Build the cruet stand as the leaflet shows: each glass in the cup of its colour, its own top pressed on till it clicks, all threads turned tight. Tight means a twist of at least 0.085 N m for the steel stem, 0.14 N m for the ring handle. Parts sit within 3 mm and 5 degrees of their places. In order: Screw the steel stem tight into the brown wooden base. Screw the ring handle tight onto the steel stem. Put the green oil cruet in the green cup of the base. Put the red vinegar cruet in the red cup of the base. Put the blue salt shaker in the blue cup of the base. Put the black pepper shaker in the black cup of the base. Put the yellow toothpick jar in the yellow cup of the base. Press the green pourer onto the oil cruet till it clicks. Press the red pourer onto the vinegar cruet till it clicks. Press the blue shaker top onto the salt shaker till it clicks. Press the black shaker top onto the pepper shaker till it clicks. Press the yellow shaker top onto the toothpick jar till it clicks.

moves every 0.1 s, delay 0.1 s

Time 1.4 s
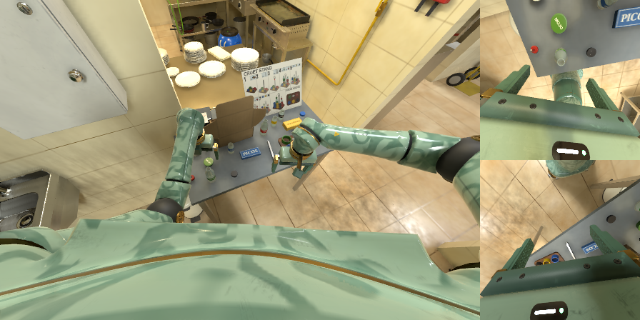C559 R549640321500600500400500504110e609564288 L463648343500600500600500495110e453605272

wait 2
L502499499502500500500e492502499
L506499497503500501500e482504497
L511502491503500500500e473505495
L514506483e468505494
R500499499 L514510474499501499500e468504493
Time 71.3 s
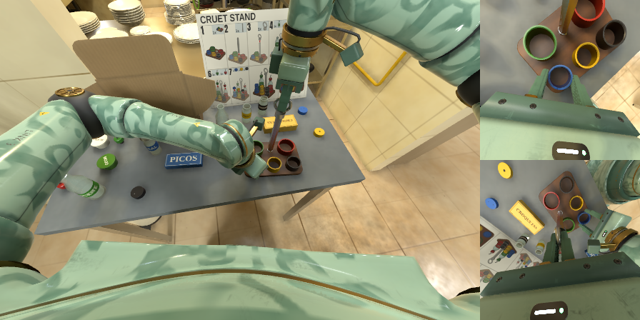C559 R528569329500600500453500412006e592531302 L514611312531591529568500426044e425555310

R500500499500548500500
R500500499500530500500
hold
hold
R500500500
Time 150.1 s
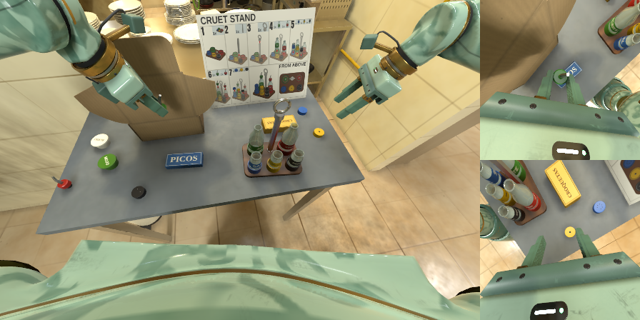C559 R574583344460591508520500598059e626535274 L460567330520594529565509424026e384524290

L563494506507478493500
L563499506508473490500
L562503504509471488500
L560509502509472489500
L555519498507480492500
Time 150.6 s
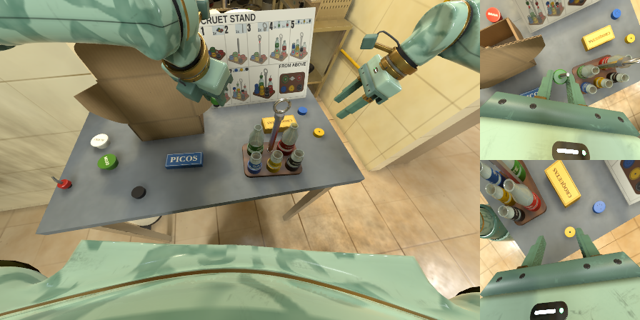C559 R574582344460592508520500598059e626535274 L491565333516587547591506458026e410516305

L549527494504488494500
L536525493502495496500
L522519494
L510511496
L503504498500500500500
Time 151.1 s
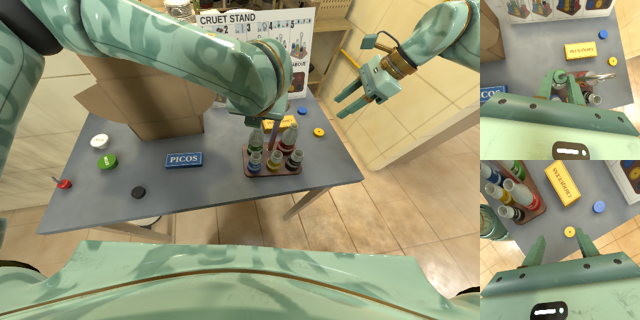C559 R574583344460591508520500598059e626535274 L514577331512582556598500479026e437516312

hold
hold
hold
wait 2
L499501500
hold
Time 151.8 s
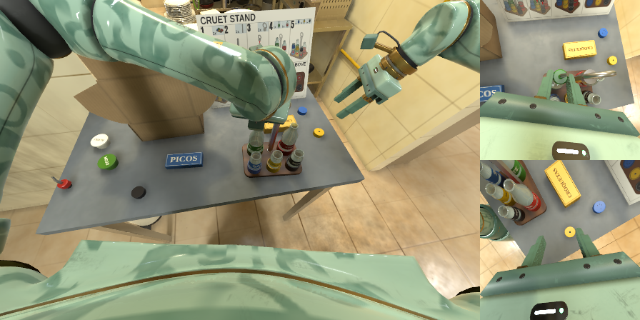C559 R574583344460591508520500598059e626535274 L515578330512582556598500479026e438517312

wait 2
L500500499
L500503498
L500505497500499500500
L500505498
L500504498500499500500
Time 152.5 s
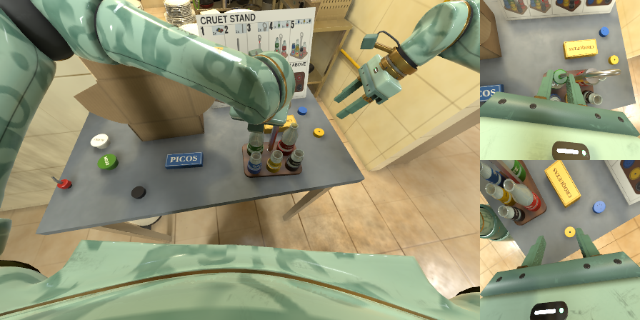C559 R574583344460591508520500598059e626535274 L515580330512582556598500479026e439518312

L500505498
L500505499
L499505499
L499505499
L500505500
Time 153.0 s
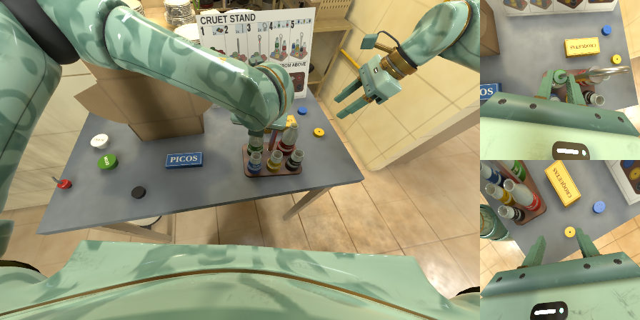C559 R574583344460591508520500598059e626535274 L515583329511582556598500480026e439520313

L500505500
L500505499
L499505499
L499507499
L500509500
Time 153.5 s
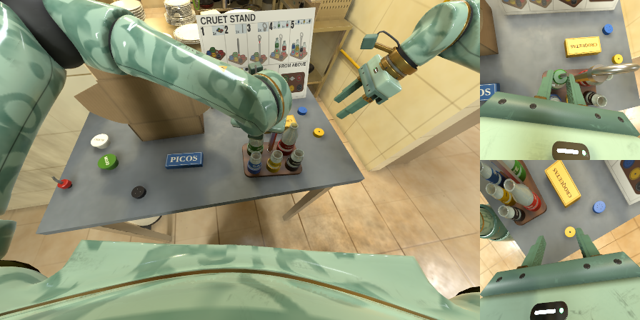C559 R574582344460591508520500598059e626535274 L515585330512581557598500480026e439521313

L500500500500500500500
L499500500499500500500
hold
hold
hold
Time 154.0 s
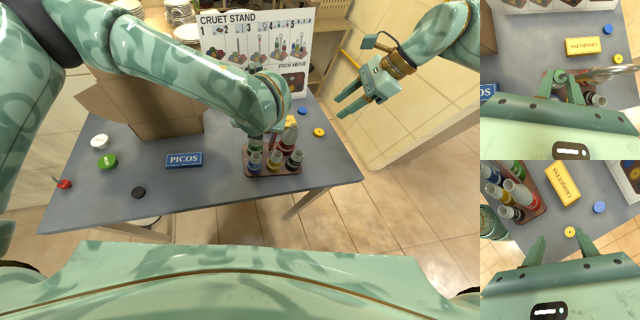C559 R574583344460591508520500598059e626535274 L515585329512582557598500480026e439521313

hold
L500500500500500500512
L500500499499500500500
hold
hold
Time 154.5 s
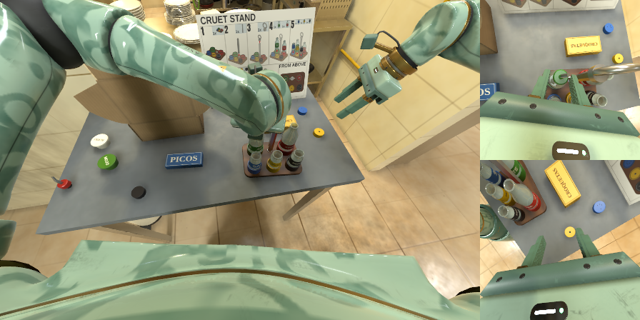C559 R574582344460591508520500598059e626535274 L515585329512582556598499480038e439521313

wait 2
L498487495
L495474488500500501500
L487468476499501502500
L477469467498503503500
L458483477495506507500
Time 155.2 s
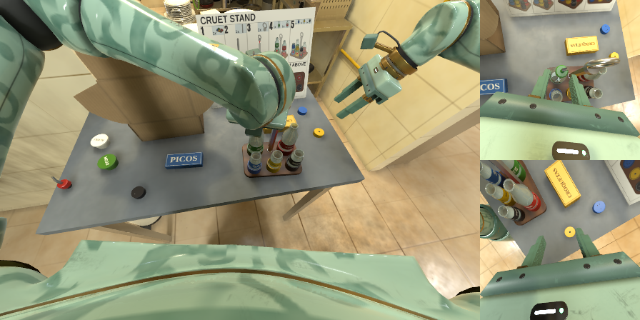C559 R574583344460591508520500598059e626535274 L512576324511582555598501479038e437512311

L442499493492509512500e447501491
L433509501490511514500e437515489
L432512503490511514500
L433512503490511514500
L433512502490511515500
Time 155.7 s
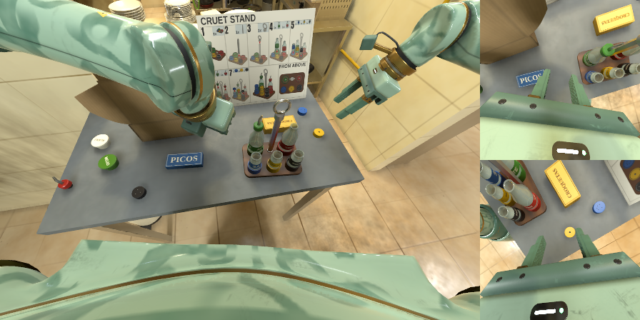C559 R574583344460591508520500598059e626535274 L482575319503590543591515462038e409513304

L432511501489512514500
L431511499489512514512
L432512495489512513500
L432511492488512513500
L432511490487512513500
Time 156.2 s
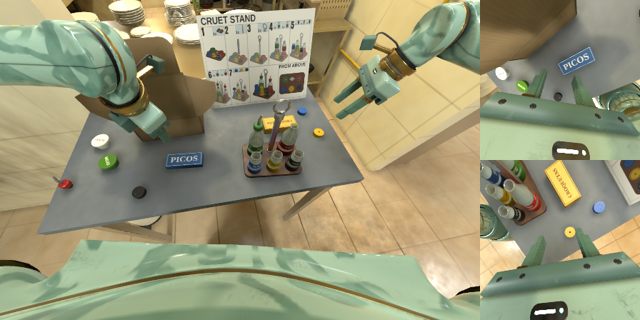C559 R574583344460591508520500598059e626535274 L442581320486596524572526436050e378523282

L432511487487512512500
L432511484487512511500
L433511481486512511500
L434511479485512511500
L434510477485513511500
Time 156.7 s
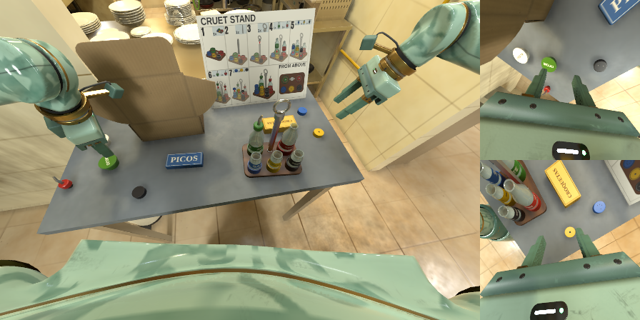C559 R574583344460591508520500598059e626535274 L409586313472596508552522417050e367530264

L434510476485513511500
L436511477485512510500
L442515479487510509500
L452519482489509508500
L471522489493506505500
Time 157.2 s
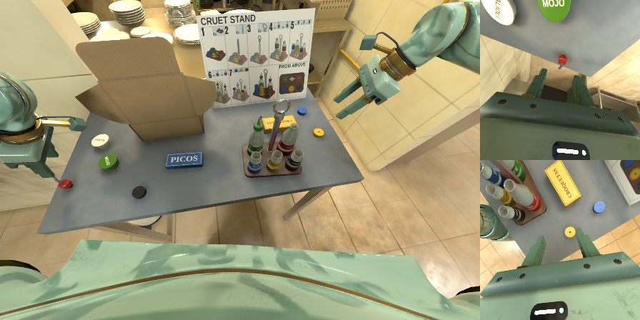C559 R574583344460591508520500598059e626535274 L375593302456589491529505404050e363536244

L488522495
L497514499
L499505499
hold
hold
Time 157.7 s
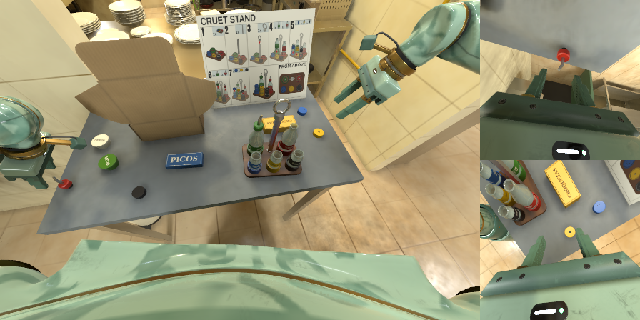C559 R574583344460591508520500598059e626535274 L367601299451587488524500403050e362537242

hold
Re501505501 L501509500e500508502
L501518500
L500522500
L500523500500500500500
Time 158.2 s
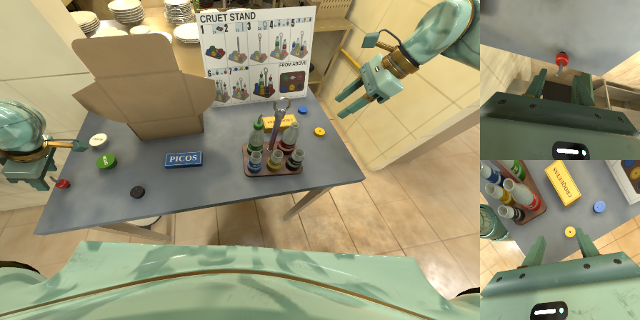C559 R574581343460591508520500598059e626534273 L367605298451587488524500403050e362537242

L500522499
L501517500500500500500
L500509500
hold
hold
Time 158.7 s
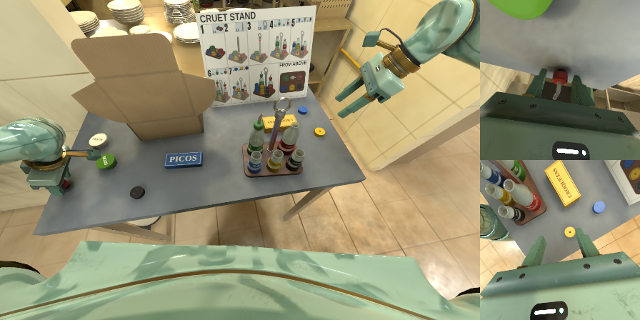C559 R574581343460591508520500598059e626534273 L367614298451586488524500403050e363538246

L501499499500500500460
L501500500500500500460
L500500500500500500460
L500499499500500500490
L500499499500500500490
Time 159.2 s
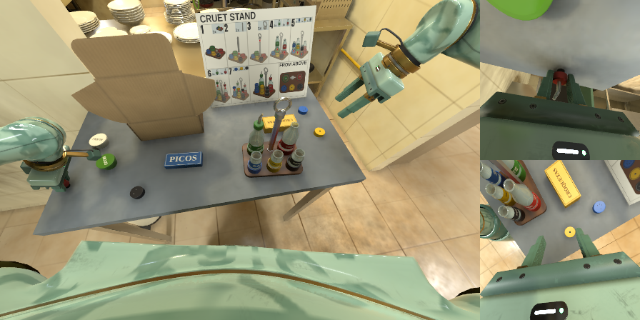C559 R574581343460591508520500598059e626534274 L367614298451586488524500403026e363538246

L500500500500500500490
hold
hold
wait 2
L501487500
L507475500500502500500
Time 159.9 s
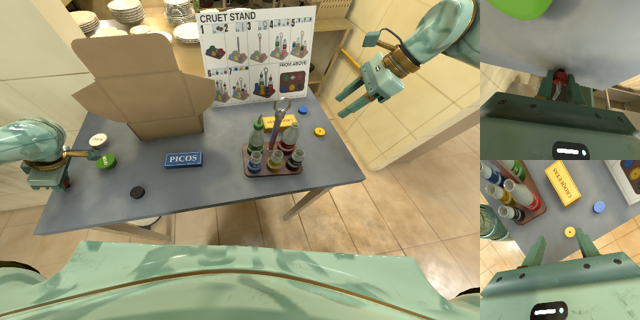C559 R574581343460591508520500598059e626534274 L368613298451586487524499403026e363538246

L525473502500507499500
L544477505500511498500
L556481508499514497500
L561483509499516497500
L563484508499516497500e510492544
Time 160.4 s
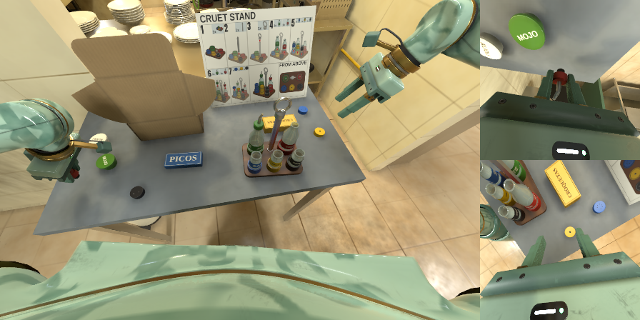C559 R574581343460591508520500598059e626534274 L391599301453588498502499400026e364536254

L563484508499516497500e517488551
L563483508499516497500e523486554
L564484508499516496500e529485554
L563484508500516497500e536482554
L564483507500516497500
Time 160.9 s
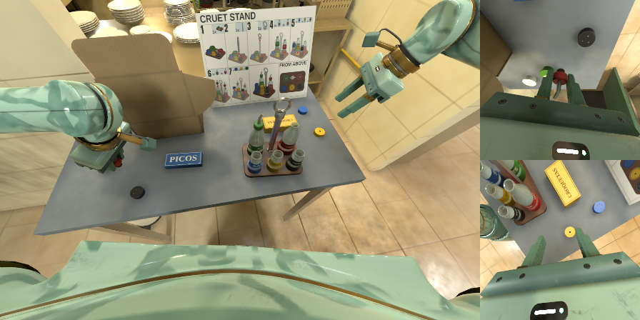C559 R574581344460591508520500598059e626534274 L422592305458590510475499403026e374531277

L564483507500517498500
L564483508500517498500
L564484507500516499500
L564483507501516499500e556486530
L563483508501517499500e556491523
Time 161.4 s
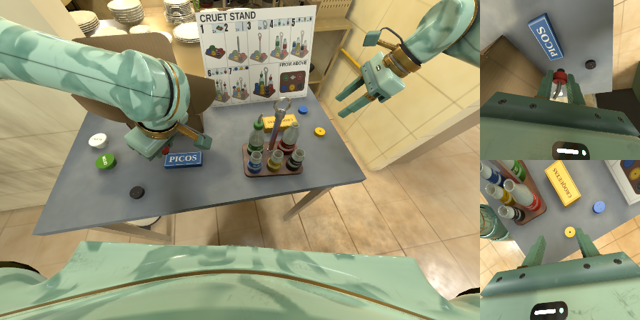C559 R574581343460591508520500598059e626534273 L457582309464591522447500415026e402519302

L563483508501517500500e558492518
L564483508502516500500e559493513
L564483507502516500500e557495508
L564483507502517501500e556497504
L563483507503517501500e553499500
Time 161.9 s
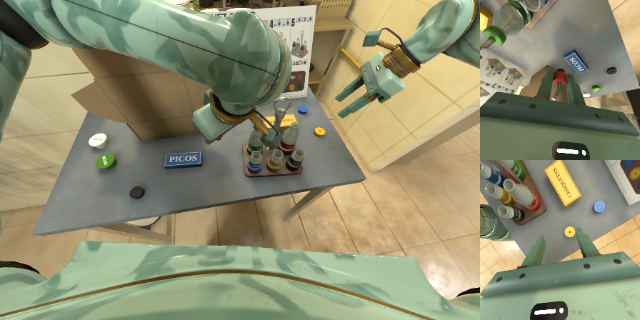C559 R574581343460591508520500598059e626534273 L495572314472589535422500437026e440513311

L563483508503517501500e552503497
L564484508503517501500e551509495
L564487510503516501500
L561493513503514501500
L552510519502510500500
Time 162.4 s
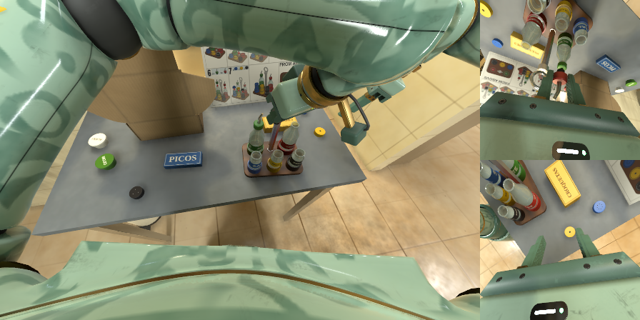C559 R574581343460591508520500598059e626534273 L529565319480587545408499462026e468518307

L540526524e532536492
L524529520501503499500
L511523510
L504513503
L501504501
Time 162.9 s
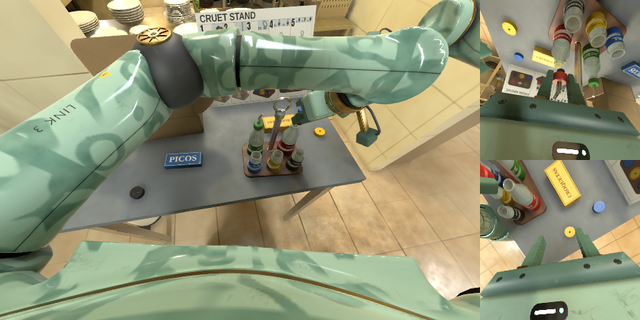C559 R574581343460591508520500598059e626534274 L541577327483587547406500467026e478532305

hold
L500500500
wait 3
L500501501
L499503503
L499503504
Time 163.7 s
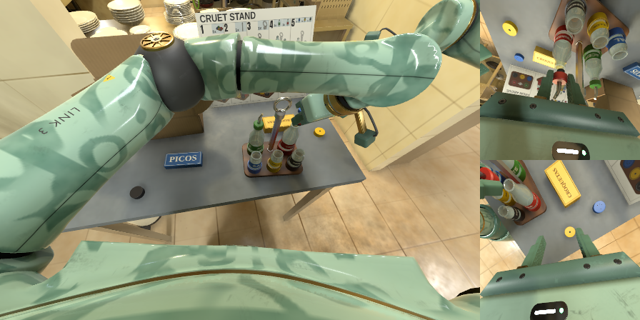C559 R574581343460591508520500598059e626534274 L541577328483587547406500467026e478532305

L499503504
L499503503
L498503503
L498503504
L499504503
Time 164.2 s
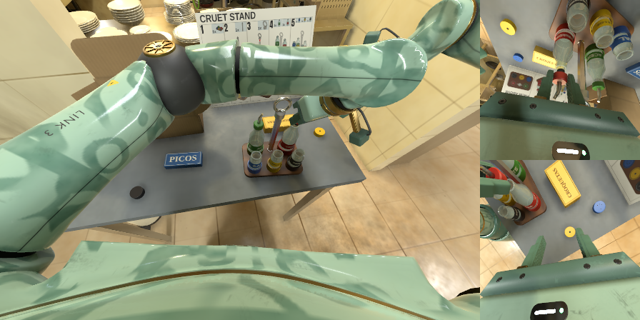C559 R574581343460591508520500598059e626534274 L541579330483587547406500467026e477535305

L500505500
L500505499
L500505499
L500505499
L500505500
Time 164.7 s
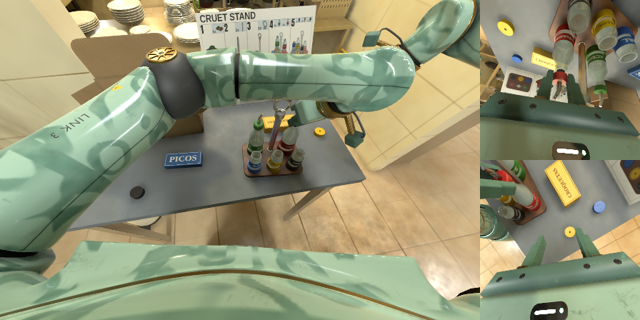C559 R574581343460591508520500598059e626534274 L541583331483587547406500467026e477537305

L500505500
L500505499
L500506499
L500508500
L500509500
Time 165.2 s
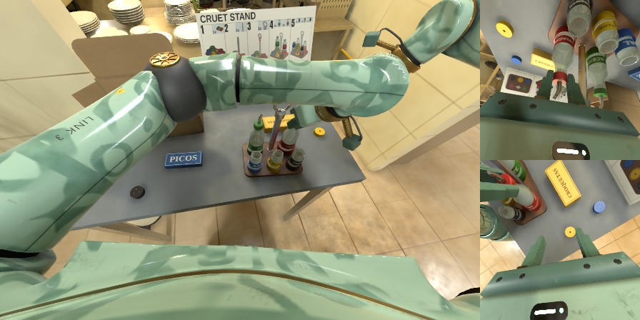C559 R574581344460591508520500598059e626534274 L541584331483586548406500467026e477538305

L500500500500500500500
hold
hold
hold
hold
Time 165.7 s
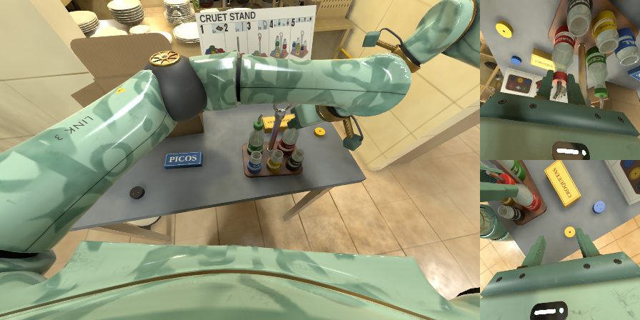C559 R574581343460591508520500598059e626534273 L541584331483586548406499467026e477537305

hold
L500500500500500499512
hold
hold
hold
hold
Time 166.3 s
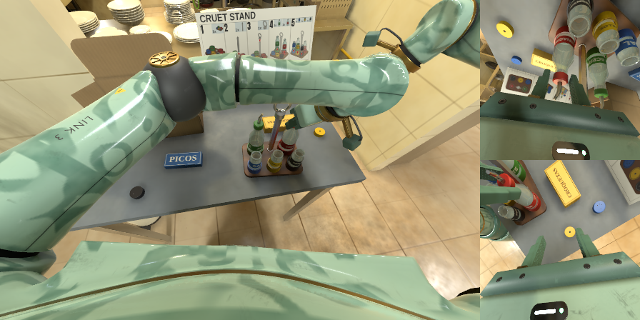C559 R574581343460591508520500598059e626534274 L541584331484586548406500467038e477538305

hold
R497505512498507498500 L500487498
R495511525496515495500 L500474494
R492517536495523493500 L500463485499500500500
R490521544494528492500 L497459476498500499500
R490522548495531491500 L481472470495500498500
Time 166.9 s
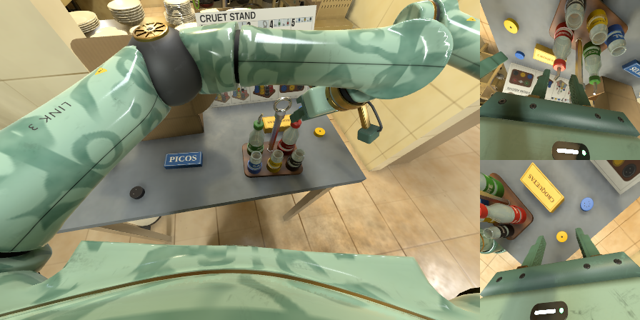C559 R571587356470595511545504589059e620535282 L541572326484587547405500467038e477530305

R490523548496531491500 L462491468492500498500
R490527544497528492500 L451504469490500497500
R492530536499523494500 L447511471489500497500e449502515
R496527521500514496500 L445513475488499497500e444510513
R499523507 L443514479488499497521e441514509
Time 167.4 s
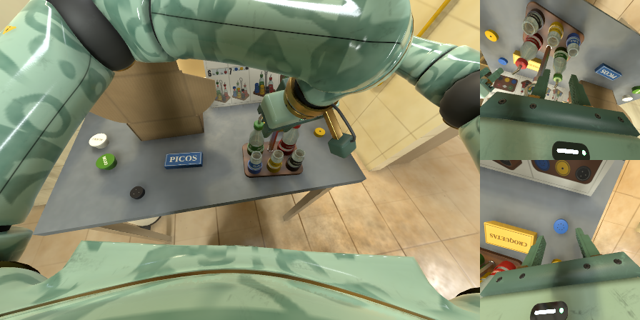C559 R567603379489599513583501556059e591541302 L515571309491594531405501468038e451522312

R500514501 L441513486488499497500e436519504
R500505500 L440513494488500498500e432524498
L441513501488500498500e432527491
L442513506489500497500
L444512509490499497500
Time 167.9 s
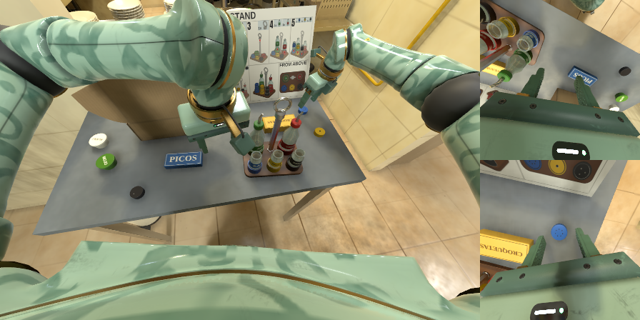C559 R567606379490599514583500556059e591543302 L484577308497599511405501468059e414535309

R500499500 L448510509491499498500
L459508506493500499500
L472506504495500500500
L486503502
hold
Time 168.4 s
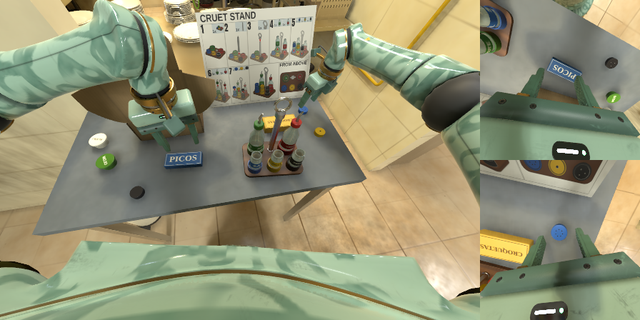C559 R567606379490598514583500556059e591543302 L465581311500600500406500467059e396541300

L500500500500500500500
hold
hold
R499509498500501500500
R498518496
R498521496
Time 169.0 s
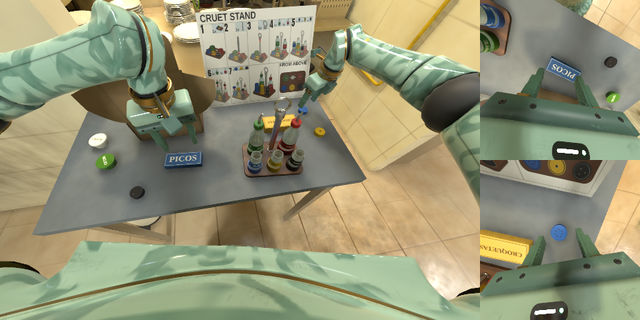C559 R567608379490599514583500555059e591544302 L465581311500600500405500467059e395541299

R499517499
R500510499
hold
L500499499
R500500500501500499460
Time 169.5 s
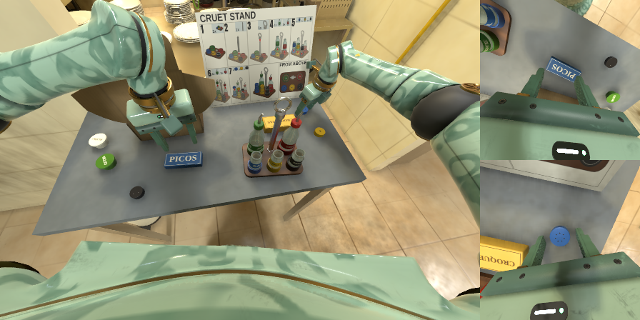C559 R566615378490599514584500555059e590547301 L465581311500600500405500467059e395541299

R500500500500500499460
R500499499500500500460
hold
hold
R500500500500500500460
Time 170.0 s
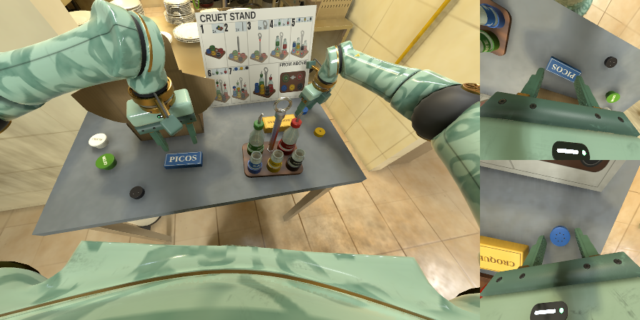C559 R566615378491598515584500555036e590547301 L465581311500600500405500467059e395541299

hold
hold
hold
hold
R500486499 L488505494497500499500
R500470499 L474511487494500498500e475514477
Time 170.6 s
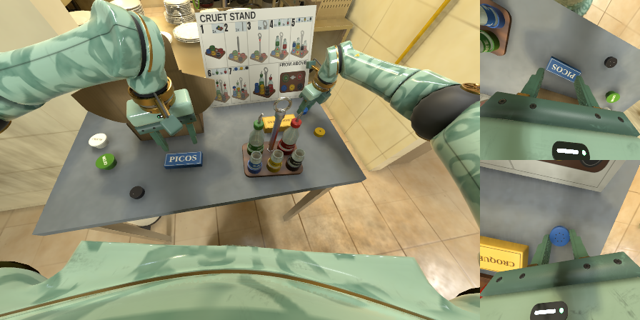C559 R566613378491598515584500555036e590546301 L463582310500600498406499467059e392542297

R499453498 L460517479491500496500
R499444494 L450521474488501496500
R500441485 L446523472487501496500
R500443475 L446523473487500496500
R501453461 L452525475488500496500
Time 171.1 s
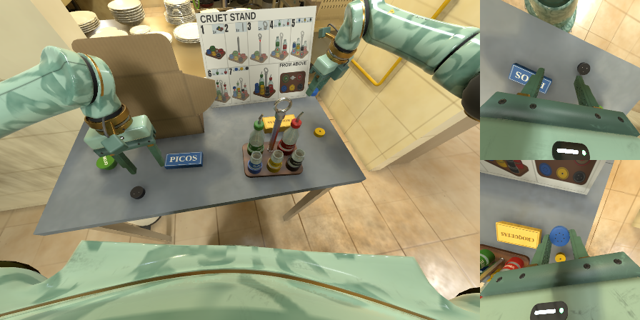C559 R566585372491598516584499555036e600531297 L436594298508597477405500468059e371548270

R501464450 L460528480490500497500
R500476443 L476528488
R498485439 L491524495498501500500
R492490438 L499513499
R484492439 L500504501
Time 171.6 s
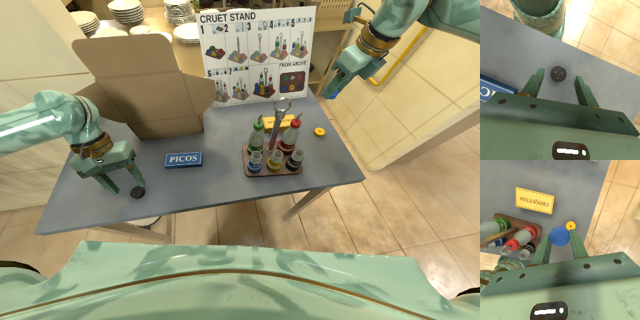C559 R565573342491598516584499555036e619525281 L425607292511594467405500469059e367548260

R473492445 L500501500
R462491452498499501500
R452492461
R445492469
R441493475
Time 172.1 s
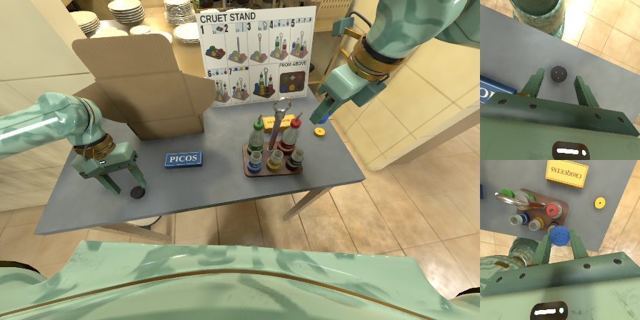C559 R543568318491598515583499555036e615522285 L425608292511594467405500469059e367548260

R440497479
R442510482499500501500
R450525485
R466538490
R482545494
